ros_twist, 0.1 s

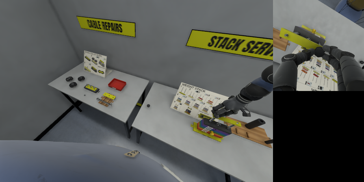R 649 -371 287, 0 0 -100, -38 92 0, 22, tips 0 -22 176, 15 21 178, -15 22 178. Base. Camera 127 25 881, 59 29 -75, 43 -90 -1

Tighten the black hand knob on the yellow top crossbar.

twist: {linear: {x: 0.000, y: 0.000, z: 0.000}, angular: {x: 0.00, y: 0.00, z: -1.84}}
gripper: {position: 0.007}
thumb: {thumb_x: 0.000, thumb_y: 0.000, thumb_z: 0.000}
index: {index_x: 0.000, index_y: 0.000, index_z: 0.000}
middle: {middle_x: 0.000, middle_y: 0.000, middle_z: 0.000}
cmd_vel: {linear: {x: 0.000, y: 0.000}, angular: {z: 0.00}}
